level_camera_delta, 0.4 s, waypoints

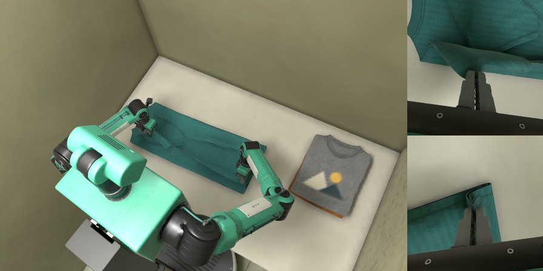R -42 1746 593, -22 90 -37, -46 -43 -78, 4. L -485 1641 830, -2 100 -4, 87 0 -50, 3. Base. Camera 1792, -12 89 43, 99 13 0

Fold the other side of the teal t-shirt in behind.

R508512515493500504496 L513530526494500504497
